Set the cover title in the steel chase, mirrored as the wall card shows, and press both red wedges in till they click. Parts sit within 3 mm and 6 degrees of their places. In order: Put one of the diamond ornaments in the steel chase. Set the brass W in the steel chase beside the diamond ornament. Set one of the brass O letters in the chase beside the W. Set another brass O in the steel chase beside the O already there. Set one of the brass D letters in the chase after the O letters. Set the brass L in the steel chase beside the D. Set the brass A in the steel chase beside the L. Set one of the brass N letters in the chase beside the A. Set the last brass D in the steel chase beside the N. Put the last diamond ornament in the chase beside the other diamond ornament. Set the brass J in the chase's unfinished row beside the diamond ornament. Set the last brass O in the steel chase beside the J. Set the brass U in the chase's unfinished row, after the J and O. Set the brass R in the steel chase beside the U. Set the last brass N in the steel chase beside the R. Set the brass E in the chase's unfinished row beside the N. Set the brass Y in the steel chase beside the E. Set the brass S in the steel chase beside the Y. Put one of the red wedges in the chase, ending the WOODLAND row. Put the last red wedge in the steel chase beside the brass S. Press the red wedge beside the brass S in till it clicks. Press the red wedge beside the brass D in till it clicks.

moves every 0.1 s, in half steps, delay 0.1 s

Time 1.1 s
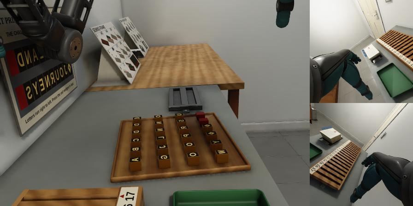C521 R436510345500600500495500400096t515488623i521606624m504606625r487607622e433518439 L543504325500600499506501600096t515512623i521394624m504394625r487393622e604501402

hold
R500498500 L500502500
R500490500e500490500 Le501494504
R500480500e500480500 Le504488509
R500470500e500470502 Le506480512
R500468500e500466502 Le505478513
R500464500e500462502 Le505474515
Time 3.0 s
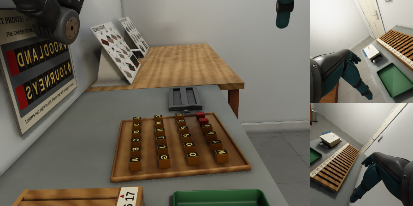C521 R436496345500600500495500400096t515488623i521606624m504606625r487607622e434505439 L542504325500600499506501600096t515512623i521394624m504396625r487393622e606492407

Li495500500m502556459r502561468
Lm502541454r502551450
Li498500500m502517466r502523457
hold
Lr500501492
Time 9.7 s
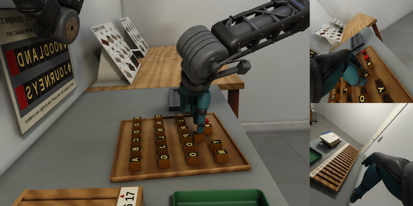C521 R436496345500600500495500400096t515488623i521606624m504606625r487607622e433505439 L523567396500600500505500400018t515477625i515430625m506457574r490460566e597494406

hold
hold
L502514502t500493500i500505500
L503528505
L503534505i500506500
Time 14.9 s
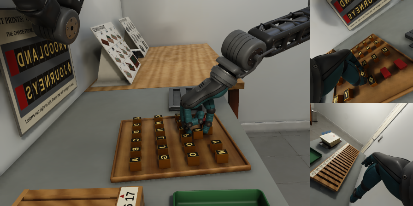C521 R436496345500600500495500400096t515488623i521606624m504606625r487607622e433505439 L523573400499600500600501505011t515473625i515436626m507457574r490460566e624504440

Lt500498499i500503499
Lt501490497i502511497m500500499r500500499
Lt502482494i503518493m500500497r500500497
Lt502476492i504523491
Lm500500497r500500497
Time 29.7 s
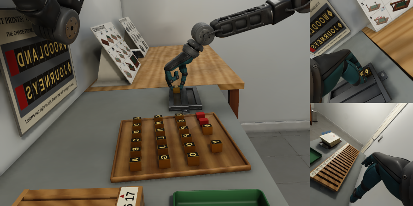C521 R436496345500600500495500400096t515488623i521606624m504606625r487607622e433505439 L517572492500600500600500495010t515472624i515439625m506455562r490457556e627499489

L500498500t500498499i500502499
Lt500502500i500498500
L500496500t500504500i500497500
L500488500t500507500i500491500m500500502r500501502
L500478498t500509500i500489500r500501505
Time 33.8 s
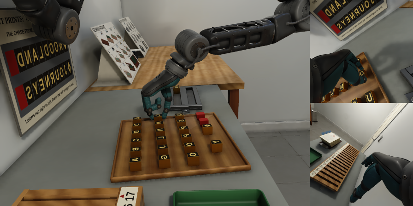C521 R436496345500600500495500400096t515488623i521606624m504606625r487607622e433505439 L498571426500600500600500505009t514471624i520439626m506457569r490459561e607513453

L508454528
L517466559500504500500t506477492i499523490m500500497r500499497
L525486588500506500500
L532498602500506500500t508478493m500500497r500499498
L530500603500506500500
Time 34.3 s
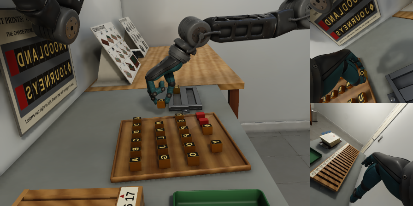C521 R436496345500600500495500400096t515488623i521606624m504606625r487607622e434505439 L503565441500600500600500502008t514471624i520439626m507457565r490458557e614511462

L530500601m500499498r500499498
L530500603500506500500
L532498604500506500500
L532498602500506500500
L532500604500506500500
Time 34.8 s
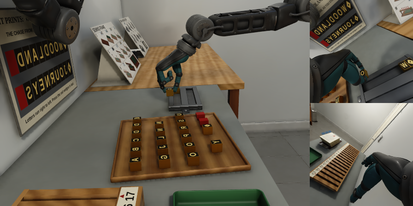C521 R436496345500600500495500400096t515488623i521606624m504606625r487607622e433505439 L511564467500600500600500498009t517471624i520439626m506456563r490458556e623505476

L529502599500506500500
L524508585
L518514564t505477492m500499499r500499500
L512520538
L505520513
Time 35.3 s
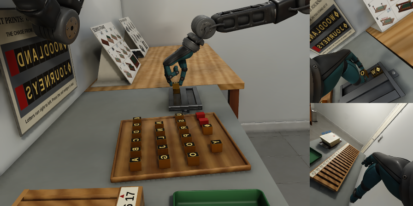C521 R436496345500600500495500400096t515488623i521606624m504606625r487607622e433505439 L516567486500600500600500495010t519472624i520439626m506455563r490457555e628499486

L500516500
L498506498
hold
hold
hold
L500504500
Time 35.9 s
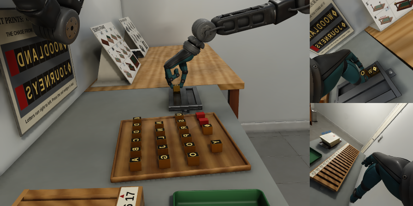C521 R436496345500600500495500400096t515488623i521606624m504606625r487607622e433505439 L516569486500600500600500495010t520472624i520439626m506455563r490457555e628499486

L500510500
L500512502
L500512502
L499510504
L502510502
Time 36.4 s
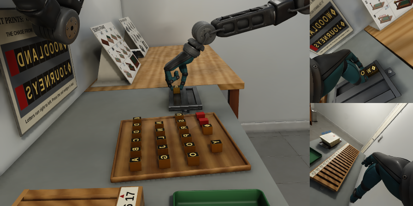C521 R436496345500600500495500400096t515488623i521606624m504606625r487607622e433505439 L516572486500600500600500495010t520472624i520439626m506455563r490457555e627500485

L502508502
hold
L500502500
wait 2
Lt501486496i499516494
L500500500t500498499i499503499
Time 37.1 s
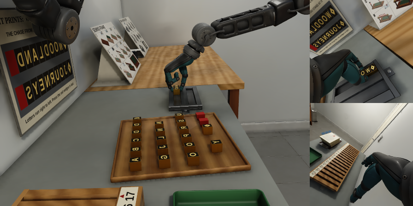C521 R436496345500600500495500400096t515488623i521606624m504606625r487607622e433505439 L516572486500600500600500495010t520472624i520439626m506455563r490457555e627500485

Lt500502500i500498500
L502496500t500503500i501496500
L502488500t499507500i501491500m500501502r500501502
L500478500t498508500i499488500m500501505r500501505
L498468491t497505500i497492500m500501506r500501505
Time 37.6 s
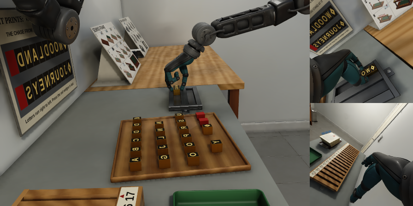C521 R436496345500600500495500400096t515488623i521606624m504606625r487607622e433505439 L517571486500600500600500495019t519477625i519432626m506455563r490457556e628500486

L499464479t497501500m500500506r500501505
L500474445i497500500m500500506r500501505
L499490412m500501505r500501504
L499500389500498500500m500501504r500501504
L499502385500496500500t499500500r500501502
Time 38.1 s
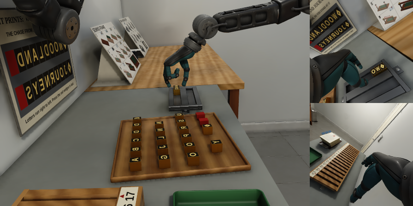C521 R436496345500600500495500400096t515488623i521606624m504606625r487607622e433505439 L516565474500600500600500495024t516480625i515426626m506456573r490459564e629502477

L499500385
L497500385500496500500
L497500385500496500500
L497500385500496500500
L499500385500496500500
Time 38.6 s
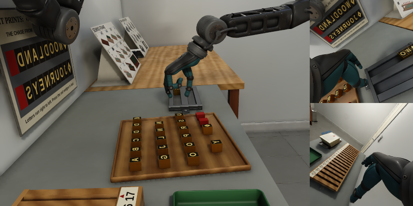C521 R436496345500600500495500400096t515488623i521606624m504606625r487607622e433505439 L516565445500600500600500499024t515480625i515426626m506457574r490460566e627505460

L499500385500496500500
L499502385500496500500
L499502385500496500500
L499500385500496500500e478500444
L499500385500496500500
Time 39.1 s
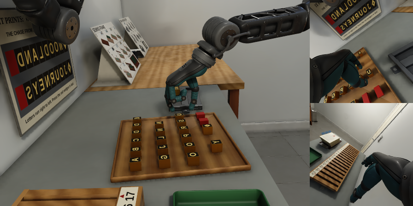C521 R436496345500600500495499400096t515488623i521606624m504606625r487607622e433505439 L516566416500600500600500502024t515480625i515426626m506457574r490460566e623505444

L499500385500496500500
L499502387500496500500
L498506399
L499508414
L500508438
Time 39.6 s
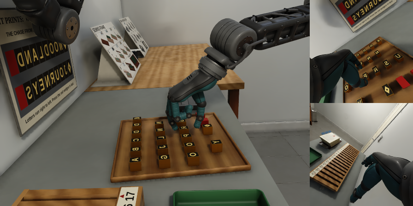C521 R436496345500600500495499400096t515488623i521606624m504606625r487607622e433505439 L515566389500600501600500504024t515480625i515426626m506457574r490460566e616504430

L501506461
L500504484
hold
L500500500
hold
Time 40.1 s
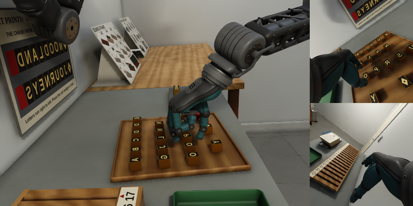C521 R436496345500600500495500400096t515488623i521606624m504606625r487607622e433505439 L515567382500600500600500504024t515480625i515426626m506457574r490460566e614503428

hold
L502514500t500495500i500506500
L502528502500498500500
L502532502t500495500i500507500
L500526502t500495500i500507500
Lt500496500i500507500
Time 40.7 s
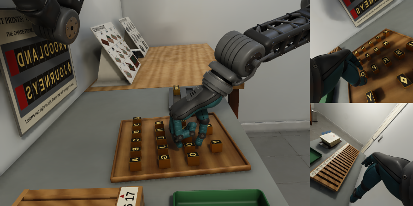C521 R436496345500600500495500400096t515488623i521606624m504606625r487607622e433505439 L516572382500600500600500505014t515474625i515434626m507457574r490460566e613504429

Lt500496500i501507500
Lt500499500i500503499
L502502500t500491498i501510497m500500499r500500499
Lt502482494i503518493m500500497r500500497
Lt502476492i504523491
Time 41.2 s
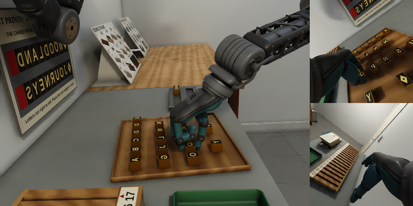C521 R436496345500600500495500400096t515488623i521606624m504606625r487607622e433505439 L516573382500600500600500505010t515472624i515438626m507457573r490460565e613504429

Lm500500497r500500497
L500498500t502477492i504523491m500500497r500500497
L500488500m500500497
L500474502m500500497r500500497
L499458514
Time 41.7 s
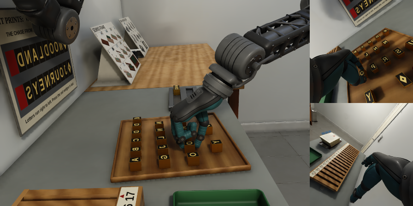C521 R436496345500600500495500400096t515488623i521606624m504606625r487607622e433505439 L516571383500600500600500505008t514471624i519438626m507457569r490460560e613504429

L499454533t504478493i500524490m500500497r500499497
L500468566500502500500
L502486593
L500498611500504500500t504477492i504523491m500500497r500499498
L500500611500504500500
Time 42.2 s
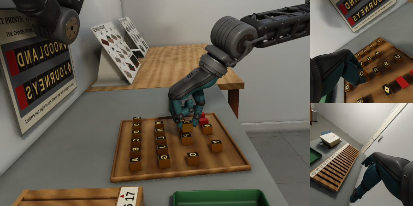C521 R436496345500600500495500400096t515488623i521606624m504606625r487607622e434505439 L516565400500600500600500504009t515471624i515438625m507456565r490458557e620504437

L500500611500504500500
L502500611500504500500m500499499r500499499
L502500611500504500500
L500500611502504500500
L500500611502504500500
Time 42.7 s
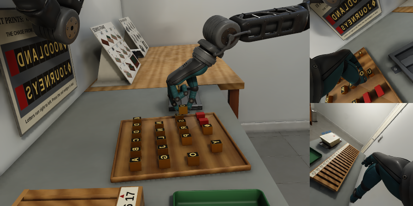C521 R436496345500600500495500400096t515488623i521606624m504606625r487607622e434505439 L516565427500600500600500501009t516471624i515438625m507456563r490457555e625505451

L500500611500504500500
L502500611500504500500
L500500611500504500500
L501500611500504500500
L502500611500504500500
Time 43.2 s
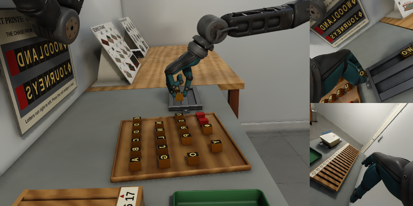C521 R436496345500600500495500400096t515488623i521606624m504606625r487607622e434505439 L516565455500600500600500498009t516471624i515438625m507456563r490457555e628504467

L502498611500504500500
L500500609500504500500
L500506592
L500514572
L499520539
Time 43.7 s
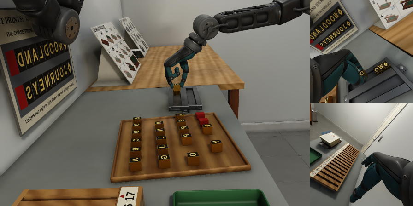C521 R436496345500600500495500400096t515488623i521606624m504606625r487607622e434505439 L516566479500600500600500495009t516471624i515438625m507456563r490457555e629501481

L500522516
L500514500
hold
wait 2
L500500502
L501504506
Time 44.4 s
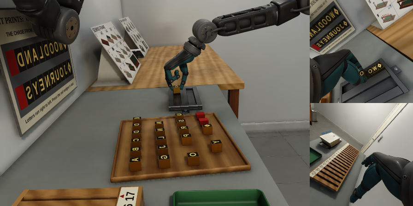C521 R436496345500600500495500400096t515488623i521606624m504606625r487607622e433505439 L516569481500600500600500495009t516471624i515438625m507456563r490457555e628501482

L500506508
L501510506
L501512504
L501512504
L499510504
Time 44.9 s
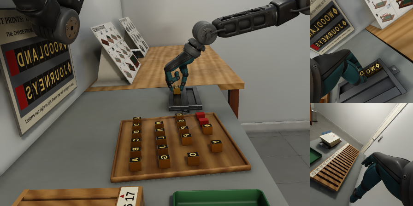C521 R436496345500600500495500400096t515488623i521606624m504606625r487607622e433505439 L516571483500600500600500495009t516471624i515438626m507456563r490457555e628501483

L500508502
L500504500
hold
hold
Lt501485496i502515495
Lt500496499i500504499
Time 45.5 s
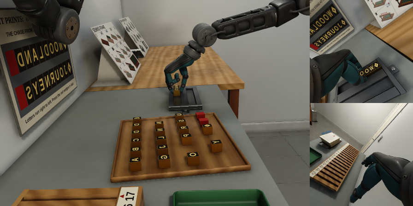C521 R436496345500600500495500400096t515488623i521606624m504606625r487607622e433505439 L516572483500600500600500495009t516471624i515438626m507456563r490457555e627501483

L500498500t500502500i500499500
L500496500t500503500i500496500
L500488500t500506500i500492500m500500501r500500501
L500478498t500509500i500488500m500500504r500501505
L497468493t500506500i500492500m500500506r500501506
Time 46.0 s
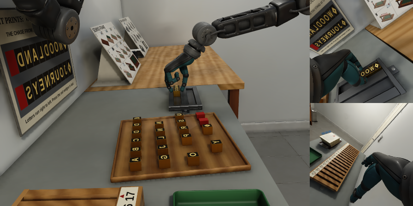C521 R436496345500600500495500400096t515488623i521606624m504606625r487607622e434505439 L516570483500600500600500495020t516478624i515430626m507456564r490457557e628500483

L491464484t500502500m500500506r500501505
L477476456500498500500m499500506r500501505
L464490424i500501500m499501505r500501504
L454498405500496500500m500501504r500501504
L453500401500496500500m500500502
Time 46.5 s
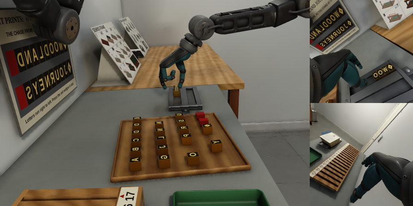C521 R436496345500600500495499400096t515488623i521606624m504606625r487607622e433505439 L510565470500600500600500497023t516480624i515426626m506457573r490459565e623505477

L454502403500494498500m500500501
L455502402500494500500
L453502401500494500500
L453500401500496500500
L453500401500496500500
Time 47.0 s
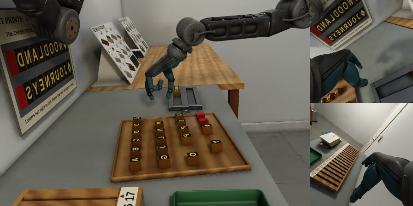C521 R436496345500600500495500400096t515488623i521606624m504606625r487607622e434505439 L498566445500600500600500501023t516480624i515427626m506457574r490460566e610512464

L454500403500494500500
L455502402500494500500
L454502403500496500500
L459504411500496502500
L465506427
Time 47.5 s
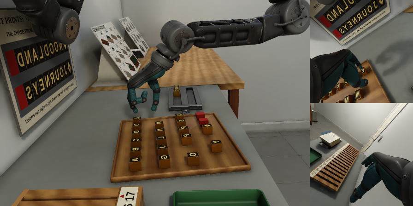C521 R436496345500600499495499400096t515488623i521606624m504606625r487607622e433505439 L487566421500600500600500505023t516480624i515427626m506457574r490460566e596514449

L475508449
L483506467
L493504484
hold
hold
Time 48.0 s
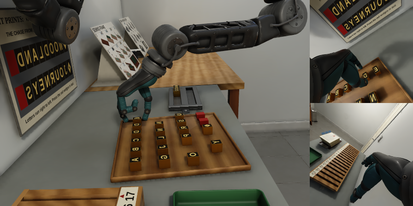C521 R436496345500600500495500400096t515488623i521606624m504606625r487607622e433505439 L483567413500600500600500505023t516480624i515427626m506457574r490460566e591514444

hold
L500514502t500495500i500506500
L500526502
L500530502i500506500
L502524500t499496500i500506500
L502514500t499496500i500506500
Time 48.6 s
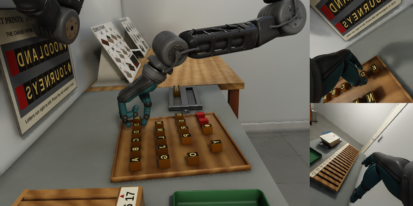C521 R436496345500600500495500400096t515488623i521606624m504606625r487607622e434505439 L483572414500600500600500505015t516475624i515433626m506457574r490460566e591514445

L500506500t499496500i500506500
Lt500496500i500507500
Lt501495499i501507498
Lt501486496i502514495m500500498r500500497
Lt503477492i504521491m500500497
Lt503476492i504522491r500500497
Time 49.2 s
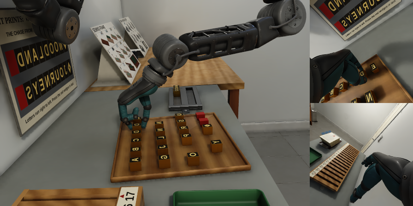C521 R436496345500600500495500400096t515488623i521606624m504606625r487607622e433505439 L483573414500600500600500505010t515472624i515438626m506457573r490459565e591514445

L500498500t502476492i504523491m500500497r500500497
L500486500m500500497r500500497
L502472502m500500497
L509458516t504477492m500500497r500500497
L517456535500502500500
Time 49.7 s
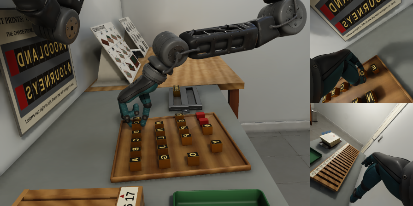C521 R436496345500600500495500400096t515488623i521606624m504606625r487607622e434505439 L483570414500600500600500505008t513471624i519439626m506457568r490459560e592514445

L532468567500504500500t506477492m500500497r500499497
L545486590500504498500e555500557
L554498605500506498500t506477492i500524490m500500497r500499498e563496568
L556500607500506500500
L556500605500506500500
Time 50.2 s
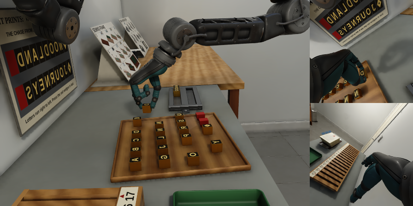C521 R436496345500600500495500400096t515488623i521606624m504606625r487607622e434505439 L493564433500600500600500502009t515471624i517438626m506456564r490458557e605513458

L556500607t504477492i504523491m500499499r500498499
L554500607500506500500
L554500607500506500500
L554500605500506500500
L553502602502506500500
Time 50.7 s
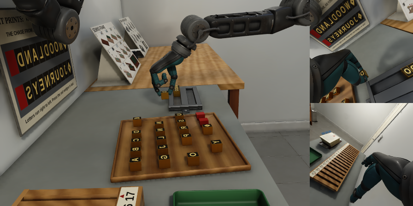C521 R436496345500600500495500400096t515488623i521606624m504606625r487607622e434505439 L507564460500600499600500498009t518471624i515438626m506456563r490456555e621506473

L546508588
L536514568500502498500
L520520539t500477492
L507522516
L500516500
